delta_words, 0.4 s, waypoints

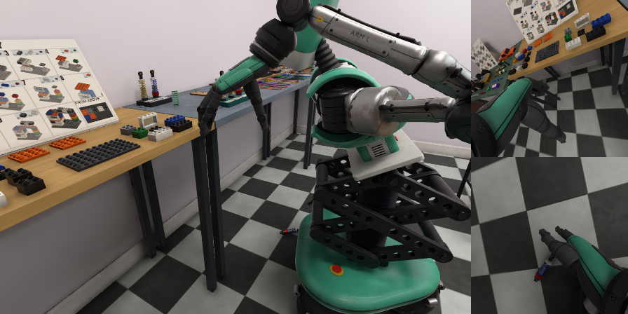R 371 907 1217, -81 57 11, 57 74 36, 48, tips 69 87 86, 34 143 97, 6 157 98, -23 148 93, -49 122 85. L -4 155 493, 1 100 0, 99 -1 -10, 96, tips 15 12 123, 21 -106 124, 4 -106 125, -13 -107 122, -28 -104 102. Base. Camera 1042, -1 41 91, 100 3 0

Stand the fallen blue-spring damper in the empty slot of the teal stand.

R left 112 down 36 near 24 ccw 1 open 1t500500500i500502496m500500500r500500500l499502498 L right 0 B500500500
